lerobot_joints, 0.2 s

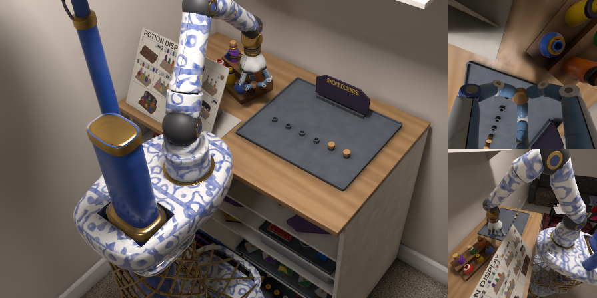R joints -23 32 -13 106 11 43 12, 507 98 112, 1 0 -100, 99 -14 1, 19, tips 0 -20 131, 13 8 131, -15 9 132. Torso joints 587. Base. Camera -722 -920 1409, 50 49 -71, 64 -76 -7
{"j1.pos": -22.8, "j2.pos": 32.3, "j3.pos": -13.4, "j4.pos": 105.5, "j5.pos": 10.7, "j6.pos": 42.7, "j7.pos": 11.9, "grip.pos": 13, "thumb_x.pos": 0.0, "thumb_y.pos": -19.5, "thumb_z.pos": 131.4, "index_x.pos": 13.2, "index_y.pos": 7.6, "index_z.pos": 131.4, "middle_x.pos": -14.8, "middle_y.pos": 9.0, "middle_z.pos": 131.9, "t1.pos": 587.4, "forward.pos": 0.0, "left.pos": 0.0, "turn_left.pos": 0.0}

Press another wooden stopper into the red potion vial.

{"j1.pos": -28.3, "j2.pos": 36.0, "j3.pos": -13.4, "j4.pos": 98.6, "j5.pos": 11.0, "j6.pos": 46.0, "j7.pos": 20.3, "grip.pos": 3, "thumb_x.pos": 0.0, "thumb_y.pos": -7.5, "thumb_z.pos": 124.4, "index_x.pos": -3.7, "index_y.pos": -1.4, "index_z.pos": 118.4, "middle_x.pos": 3.2, "middle_y.pos": -2.0, "middle_z.pos": 117.9, "t1.pos": 587.4, "forward.pos": 0.1, "left.pos": 0.1, "turn_left.pos": 0.0}
